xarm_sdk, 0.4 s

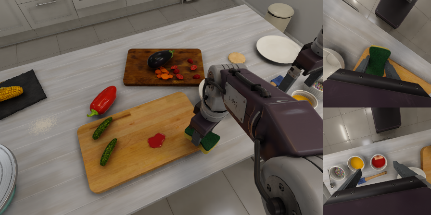R 506 -256 158, 0 0 -100, 0 100 0, 110. L 512 55 81, 6 1 -100, -34 94 -1, 49. Camera 293 278 643, 53 -22 -82, -40 -91 -2
right.set_servo_cartesian([505.7, -255.8, 158.3, 179.9, -0.1, 180.0])
right.set_gripper_position(850)
left.set_servo_cartesian([512.1, 55.2, 81.1, -179.5, 3.7, -160.1])
left.set_gripper_position(382)

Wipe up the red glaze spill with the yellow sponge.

right.set_servo_cartesian([505.8, -255.6, 158.4, 180.0, -0.1, 180.0])
left.set_servo_cartesian([543.6, 146.6, 80.5, -180.2, 3.9, -170.3])
left.set_gripper_position(371)
